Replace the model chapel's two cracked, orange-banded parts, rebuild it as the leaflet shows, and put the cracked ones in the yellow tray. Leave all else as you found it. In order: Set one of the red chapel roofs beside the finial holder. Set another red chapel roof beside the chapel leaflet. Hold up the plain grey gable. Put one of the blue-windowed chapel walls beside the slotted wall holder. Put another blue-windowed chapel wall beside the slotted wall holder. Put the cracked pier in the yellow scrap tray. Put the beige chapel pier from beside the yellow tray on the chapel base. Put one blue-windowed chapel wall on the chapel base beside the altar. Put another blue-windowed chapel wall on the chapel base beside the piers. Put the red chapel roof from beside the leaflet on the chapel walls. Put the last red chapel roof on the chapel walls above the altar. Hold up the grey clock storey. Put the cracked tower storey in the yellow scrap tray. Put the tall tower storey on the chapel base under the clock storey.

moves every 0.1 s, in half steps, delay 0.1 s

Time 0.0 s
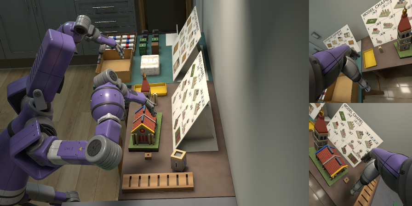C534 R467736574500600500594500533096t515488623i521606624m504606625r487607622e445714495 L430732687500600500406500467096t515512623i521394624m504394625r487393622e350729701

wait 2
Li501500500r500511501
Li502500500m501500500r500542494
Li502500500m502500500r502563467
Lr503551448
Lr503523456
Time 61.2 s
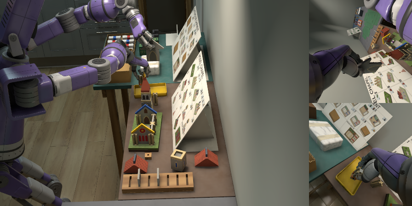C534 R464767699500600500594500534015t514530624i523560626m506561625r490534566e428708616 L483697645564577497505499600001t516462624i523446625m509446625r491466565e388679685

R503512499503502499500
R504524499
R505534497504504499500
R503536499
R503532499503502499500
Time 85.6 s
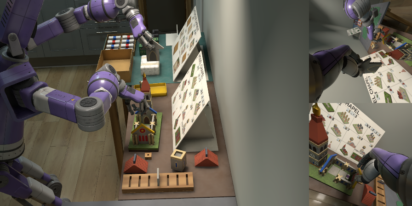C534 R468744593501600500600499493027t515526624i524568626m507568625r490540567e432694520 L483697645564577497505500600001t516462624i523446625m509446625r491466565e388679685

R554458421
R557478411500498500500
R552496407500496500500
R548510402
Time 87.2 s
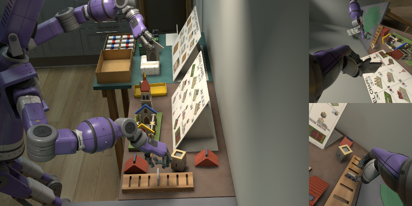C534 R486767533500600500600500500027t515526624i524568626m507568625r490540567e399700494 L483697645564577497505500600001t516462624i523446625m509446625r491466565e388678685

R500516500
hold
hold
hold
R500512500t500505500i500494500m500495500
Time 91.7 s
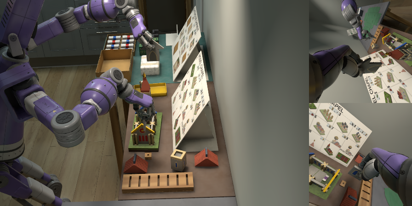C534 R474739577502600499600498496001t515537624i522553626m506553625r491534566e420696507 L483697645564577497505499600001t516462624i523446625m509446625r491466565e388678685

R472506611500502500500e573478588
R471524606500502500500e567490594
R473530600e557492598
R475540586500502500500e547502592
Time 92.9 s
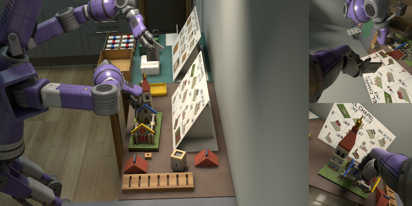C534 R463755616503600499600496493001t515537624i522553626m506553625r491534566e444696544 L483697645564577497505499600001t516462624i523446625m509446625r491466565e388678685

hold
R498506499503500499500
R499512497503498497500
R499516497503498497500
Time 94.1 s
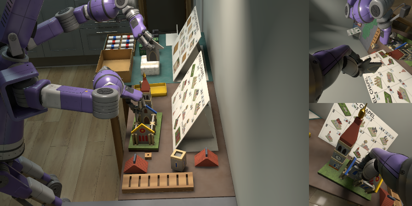C534 R463760616506600501600494494001t515537624i522553626m506553625r491534566e444699543 L483697645564577497505500600001t516462624i523446625m509446625r491466565e388678685

R500502500
hold
hold
R500510500
R500522500
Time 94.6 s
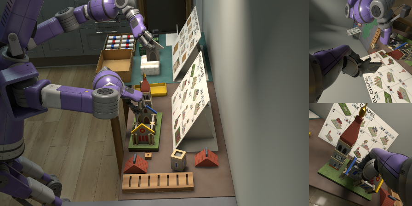C534 R463761616506600501600494494001t515537624i522553626m506553625r491534566e444699543 L483697645564577497505500600001t516462624i523446625m509446625r491466565e388678685

R500532500
R500538500501500498500
R500540500
R500538500501498498500
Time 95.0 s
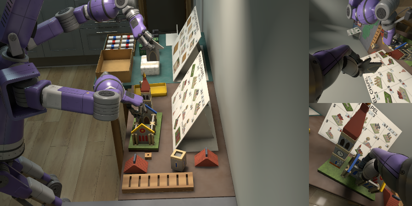C534 R463769616507600501600493494001t515537624i522553626m506553625r491534566e444703544 L483697645564577497505499600001t516462624i523446625m509446625r491466565e388678685

R500528500
R500520500
R500512500502500501500
R500508500
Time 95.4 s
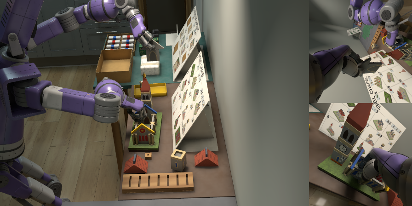C534 R463774616507600502600493495001t515537624i522553626m506553625r491534566e444706545 L483697645564577497505500600001t516462624i523446625m509446625r491466565e388678685

hold
hold
R498502499t503520493i499489496m499491496r500499501
R500504500t501507498i500496499m500497499r500499500
R500502500t500499500i500501500m500501500r500500499
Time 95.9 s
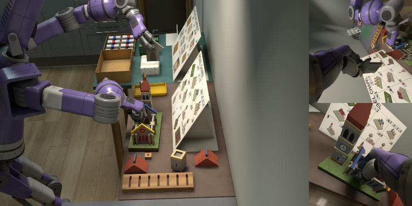C534 R463774616507600502600493495001t515537624i522553626m505553625r491533567e444706544 L483697645564577497505500600001t516462624i523446625m509446625r491466565e388678685

Rt500499500r500501499
R498498499t500498500i499502500m500502500
R498492499t500498500i499502500m500502500 L501500498
R498482499t500495500i499507500m500507500r500501500 L504506493
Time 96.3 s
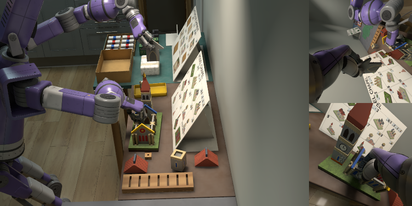C534 R463773616507600502600493495007t514534624i521556626m506556625r491534566e444706544 L483697645564577497505500600001t516462624i523446625m509446625r491466565e388678685

R498472499t500491500i501513500m500511500r500503500 L509514484
R498460499t501494500i502510499r500504500 L515526471
R499450496m501506500r500504500e500470494 L516534461
R498438485497498501500i501501500 L514544448
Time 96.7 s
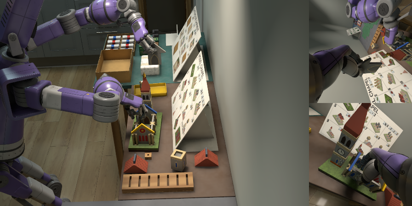C534 R462767616507600502600493495024t515527624i523566625m506566625r491537566e444703543 L485700641564577497506500600001t516462624i523446625m509446625r491466565e390680683

R498428468497494501500r499502501 L508556440
R498422445499490502500 L497564428498502499500
R501426423499490504500r500501500 L486572424e503528503
R503434409499492504500 L476574423e497522510
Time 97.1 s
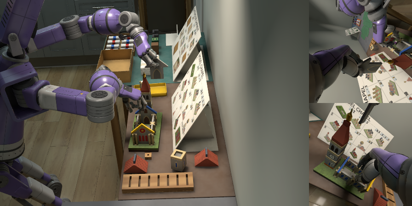C534 R462751605506600502600494500025t515527624i523567626m507567625r490540566e438695529 L486714626564577496506500600001t516462624i523446625m509446625r491466565e393687679

R504440401499492504500 L465578426
R503454396499492504500 L456576434
R504462392499492504500 L450574440
R504470386499492504500 L449574450500502500500e496510511
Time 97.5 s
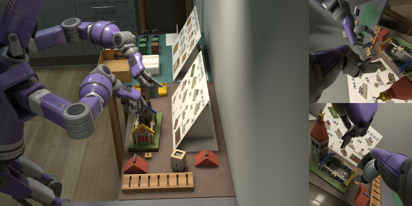C534 R463741587503600501600496505025t515527624i523567626m507567625r490540566e426694513 L479728614564577496506500600001t516462624i523446625m509446625r491466565e392690681

R506478387497490501500 L454570458e496504507
R506488393497492501500 L467562473
R505498403499492504500 L479556485
R505504418499494504500e427522467 L491546495
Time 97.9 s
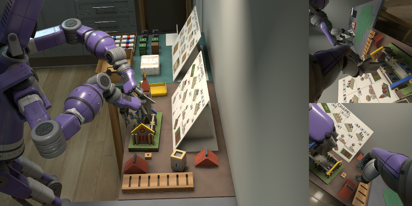C534 R464738562501600501599499512025t515527624i523567626m507567625r490540566e400700494 L470744606564577496507500600001t516462624i523446625m509446625r491466565e392693683

R504506434497494501500e444520478 L496532499
R503508451497494501500e459516485 L498518499
R502506467e474508490 L500504500
R502506482500498500500e485506495
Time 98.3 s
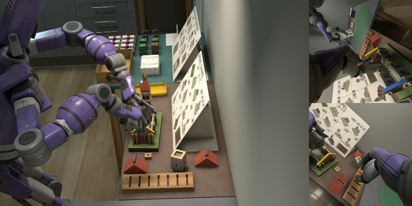C534 R464739551500600500599500516025t515527624i523567626m507567625r490540566e391703491 L470748606564577496507500600001t516462624i523446625m509446625r491466565e392695683

hold
hold
hold
L501504503497502501500
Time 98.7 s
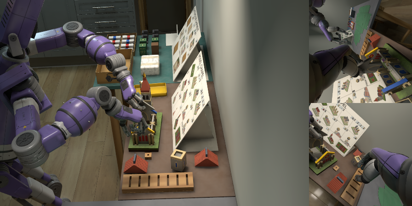C534 R465739550500600500599500517025t515527624i523567626m507567625r490540566e390703491 L470748606564577496507500600001t516462624i523446625m509446625r491466565e392695683

L503510505
L503514505497502501500
L501512503
L500510500
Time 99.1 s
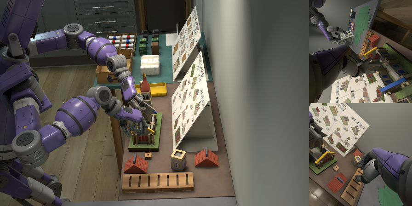C534 R465739550500600500599500517025t515527624i523567626m507567625r490540566e390703491 L470750606563577494508502600001t516462624i523446625m509446625r491466565e392698683

L500508500
L500508500
L500508500
L500508500
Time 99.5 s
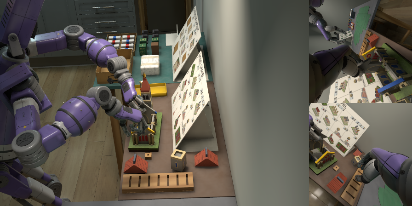C534 R465739550500600500599500517025t515527624i523567626m507567625r490540566e390703491 L470752606563577494508502600001t516462624i523446625m509446625r491466565e392700683

L500508500
hold
hold
hold
